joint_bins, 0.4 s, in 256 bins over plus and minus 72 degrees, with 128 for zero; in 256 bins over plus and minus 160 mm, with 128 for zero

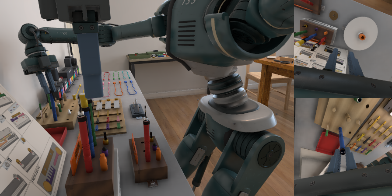R joints 81 33 -75 63 -81 99 83, 546 -200 156, -22 27 -94, -79 -61 1, 13. L joints 126 74 -107 111 -74 102 -142, 383 356 290, 1 -1 -100, 0 100 -1, 27. Torso joints 391. Base. Camera 378 633 354, -21 -93 -30, -97 24 -5

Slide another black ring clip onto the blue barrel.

132 131 119 152 107 122 147 0 128 128 128 128 128 128 128 62 128 128 128 128
